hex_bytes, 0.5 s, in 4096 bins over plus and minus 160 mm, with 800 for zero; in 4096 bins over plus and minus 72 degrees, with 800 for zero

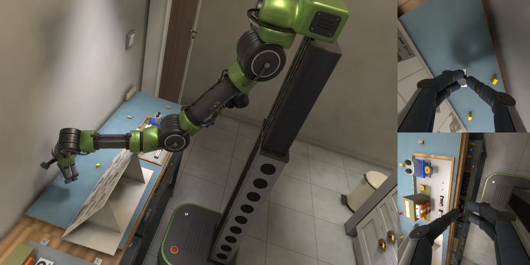R 191 839 1123, -33 94 8, 94 33 3, 14, tips 0 -16 146, 12 15 147, -12 15 147. L -319 934 752, 8 100 -5, -75 9 66, 4, tips 0 12 145, 12 -7 146, -12 -11 147. Base. Camera 1021, 13 62 77, 98 -21 0

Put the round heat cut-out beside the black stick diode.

804803800800800800E3A80080080080080080080080080024589C6B78087FCB51FFF800800800800800800800800800800800800
